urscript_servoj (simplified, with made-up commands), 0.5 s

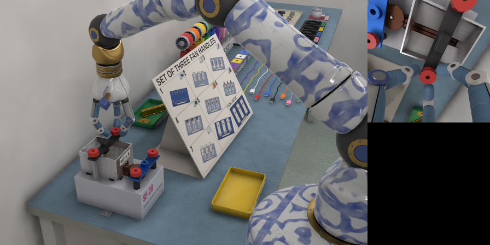R joints 0 52 -2 65 2 63 -6, 651 -21 163, 0 -1 -100, 100 6 0, 30, tips 0 -23 146, 20 11 146, -20 11 146. Torso joints 589. Base. Camera -33 666 714, 50 -72 -49, -82 -57 0
servoj([0.0087, 0.9021, -0.0421, 1.1409, 0.0275, 1.1015, -0.1102])
rq_move(202)
set_thumb([0.000, -0.023, 0.146])
set_index([0.020, 0.011, 0.146])
set_middle([-0.020, 0.011, 0.146])
set_torso([0.589])
set_base([0.000, 0.000, 0.0000])

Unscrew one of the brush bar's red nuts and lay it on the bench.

servoj([-0.1260, 0.9158, -0.2906, 1.1465, 0.2386, 1.1130, 0.9402])
set_base([0.000, 0.000, 0.0002])
